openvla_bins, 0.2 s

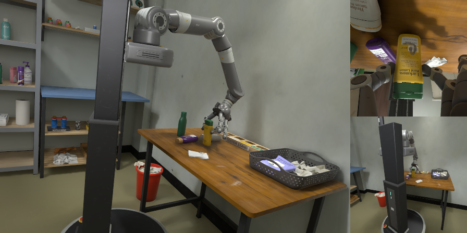R 196 72 1370, -60 78 -16, 52 23 -82, 53, tips 0 -39 175, 30 110 168, 0 37 178, -30 112 167. Base. Camera 1162, 13 -97 -19

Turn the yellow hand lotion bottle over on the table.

134 121 126 143 137 103 64 128 128 128 128 127 129 128 128 128 128 124 130 128 128 128
